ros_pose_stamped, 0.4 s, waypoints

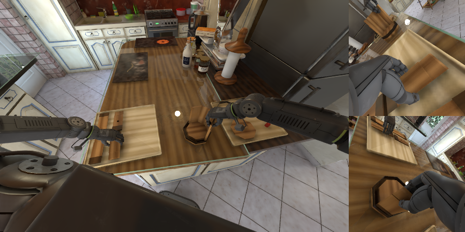R 479 -47 138, 0 0 -100, 23 97 0, 5, tips 13 28 104, 21 46 105, 6 45 105, -8 36 47, -18 35 43. L 281 405 23, 0 -1 -100, -49 87 0, 49, tips 13 -8 104, 18 -69 105, 3 -70 105, -10 -71 102, -23 -66 92. Base. Head 18 52. Camera 125 25 609, 58 19 -79, 31 -95 0
right_pose: {position: {x: 0.4792, y: -0.0473, z: 0.1381}, orientation: {x: 0.114, y: 0.994, z: 0.000, w: 0.002}}
right_gripper: {position: 0.0050}
right_thumb: {thumb_x: 0.0126, thumb_y: 0.0280, thumb_z: 0.1040}
right_index: {index_x: 0.0206, index_y: 0.0460, index_z: 0.1052}
right_middle: {middle_x: 0.0057, middle_y: 0.0453, middle_z: 0.1051}
right_ring: {ring_x: -0.0085, ring_y: 0.0362, ring_z: 0.0471}
right_little: {little_x: -0.0182, little_y: 0.0348, little_z: 0.0426}
left_pose: {position: {x: 0.2813, y: 0.4051, z: 0.0235}, orientation: {x: 0.256, y: -0.967, z: 0.003, w: 0.001}}
left_gripper: {position: 0.0488}
left_thumb: {thumb_x: 0.0126, thumb_y: -0.0082, thumb_z: 0.1042}
left_index: {index_x: 0.0179, index_y: -0.0692, index_z: 0.1051}
left_middle: {middle_x: 0.0034, middle_y: -0.0699, middle_z: 0.1052}
left_ring: {ring_x: -0.0104, ring_y: -0.0710, ring_z: 0.1020}
left_little: {little_x: -0.0234, little_y: -0.0658, little_z: 0.0918}
base: {forward: 0.0000, left: 0.0000, turn_left: 0.000}
head: {pan: 0.312, tilt: 0.909}

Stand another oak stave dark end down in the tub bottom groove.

right_pose: {position: {x: 0.4792, y: -0.0479, z: 0.1548}, orientation: {x: 0.114, y: 0.994, z: 0.000, w: 0.002}}
right_gripper: {position: 0.0165}
right_thumb: {thumb_x: 0.0125, thumb_y: 0.0220, thumb_z: 0.1040}
right_index: {index_x: 0.0204, index_y: 0.0541, index_z: 0.1052}
right_middle: {middle_x: 0.0056, middle_y: 0.0533, middle_z: 0.1052}
right_ring: {ring_x: -0.0085, ring_y: 0.0352, ring_z: 0.0481}
right_little: {little_x: -0.0176, little_y: 0.0340, little_z: 0.0432}
left_pose: {position: {x: 0.3241, y: 0.3521, z: 0.0893}, orientation: {x: 0.295, y: -0.946, z: 0.068, w: 0.115}}
left_gripper: {position: 0.0339}
left_thumb: {thumb_x: 0.0124, thumb_y: -0.0211, thumb_z: 0.1032}
left_index: {index_x: 0.0176, index_y: -0.0619, index_z: 0.1052}
left_middle: {middle_x: 0.0034, middle_y: -0.0665, middle_z: 0.1048}
left_ring: {ring_x: -0.0101, ring_y: -0.0687, ring_z: 0.1019}
left_little: {little_x: -0.0234, little_y: -0.0657, little_z: 0.0918}
base: {forward: 0.0000, left: 0.0001, turn_left: 0.000}
head: {pan: 0.311, tilt: 0.907}
